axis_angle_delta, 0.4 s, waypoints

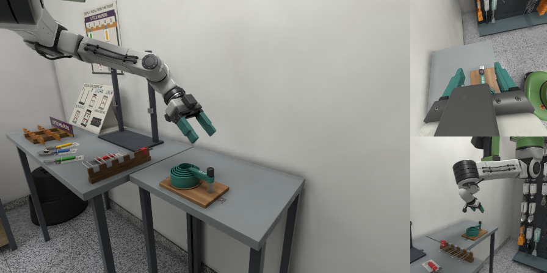R 706 63 196, 27 -69 -67, -93 -37 0, 70. Base. Camera 415 -465 388, 47 83 -32, 87 -50 -1

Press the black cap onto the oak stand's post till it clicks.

position: 0.0 0.0 0.2; rotation: -0.75 -0.08 -0.66 0.2
base: 0.0 0.0 0.0
